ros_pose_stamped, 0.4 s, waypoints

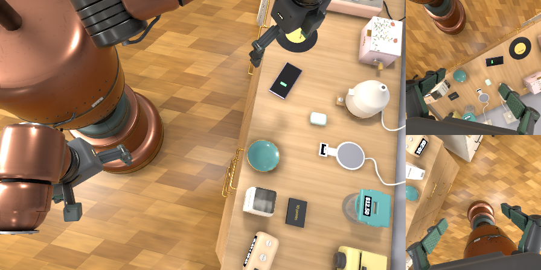R 510 6 367, 0 0 -100, 0 -100 0, 138. L 472 527 403, 0 0 -100, 0 100 0, 138. Camera 704 159 1022, -23 15 -96, 53 85 0
right_pose: {position: {x: 0.5105, y: 0.0057, z: 0.3666}, orientation: {x: -1.000, y: 0.000, z: 0.000, w: 0.001}}
right_gripper: {position: 0.1380}
left_pose: {position: {x: 0.4715, y: 0.5268, z: 0.4033}, orientation: {x: 0.000, y: -1.000, z: 0.000, w: 0.000}}
left_gripper: {position: 0.1380}

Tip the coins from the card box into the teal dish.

right_pose: {position: {x: 0.5109, y: 0.0059, z: 0.3663}, orientation: {x: -1.000, y: 0.000, z: 0.000, w: 0.001}}
left_pose: {position: {x: 0.4818, y: 0.5372, z: 0.3991}, orientation: {x: -0.002, y: -1.000, z: -0.021, w: 0.016}}
